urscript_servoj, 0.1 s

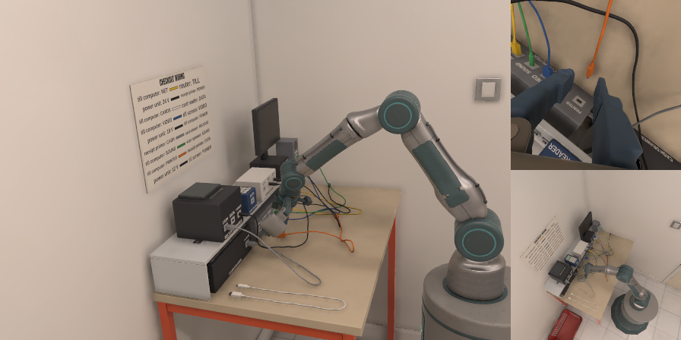R joints -6 26 102 -32 36 11, 651 -8 880, 35 -27 -90, -26 89 -37, 36. Torso joints 31. Base. Camera -30 1352 1594, 46 -83 -31, -88 -47 -8
servoj([-0.1100, 0.4585, 1.7780, -0.5515, 0.6331, 0.1837])
rq_move(153)
set_torso([0.031])
set_base([0.000, 0.000, 0.0000])

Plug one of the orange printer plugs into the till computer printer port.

servoj([0.0200, 0.4580, 1.7321, -0.0310, 0.6350, -0.2955])
set_base([0.000, 0.000, 0.0002])
